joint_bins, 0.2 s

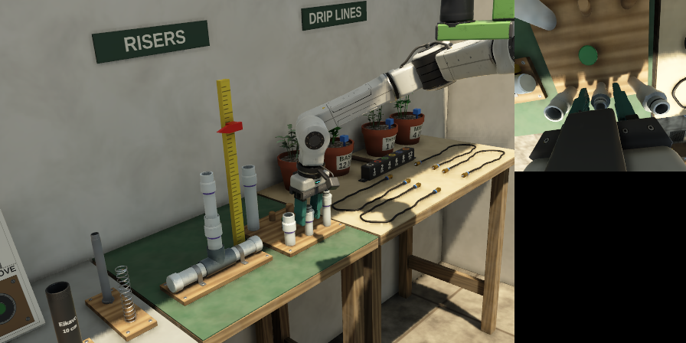R joints 53 79 -111 80 -105 63 -130, 848 -95 63, 13 -4 -99, -28 -96 0, 45. Torso joints 486. Base. Camera 276 982 619, 52 -79 -33, -85 -53 -8

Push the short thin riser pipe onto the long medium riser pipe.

128 128 128 129 128 128 128 14 128 128 128 128
